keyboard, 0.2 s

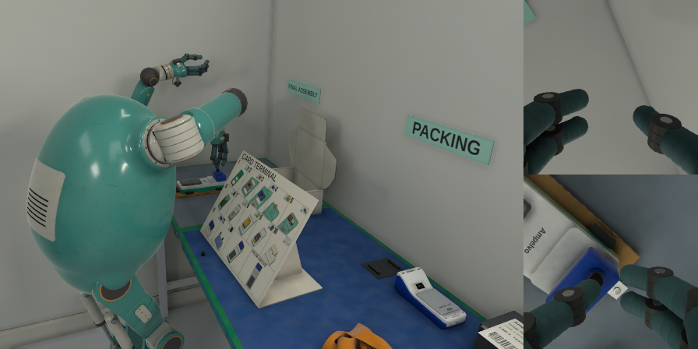R -157 562 1601, 2 100 5, 36 -5 93, 14, tips 0 -16 146, 12 15 146, -12 15 147. L -239 168 1736, 78 -23 58, -61 -46 64, 33, tips 0 26 146, 12 -24 147, -12 -25 147. Base. Camera 659, 1 35 94, 100 -4 0

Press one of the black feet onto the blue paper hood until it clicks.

R> r1 w2 i1 L> x1
